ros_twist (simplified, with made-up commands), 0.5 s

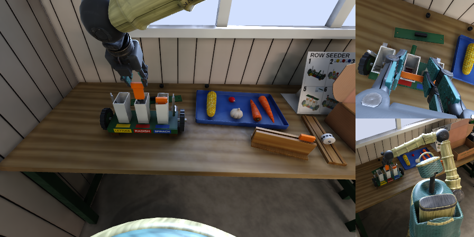R 526 343 240, 51 19 -84, 35 -94 0, 41. Base. Camera 128 32 494, 69 28 -67, 38 -93 0

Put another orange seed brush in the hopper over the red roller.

twist: {linear: {x: 0.000, y: -0.001, z: -0.008}, angular: {x: 0.00, y: 0.00, z: 0.00}}
gripper: {position: 0.033}
cmd_vel: {linear: {x: 0.000, y: 0.000}, angular: {z: 0.000}}
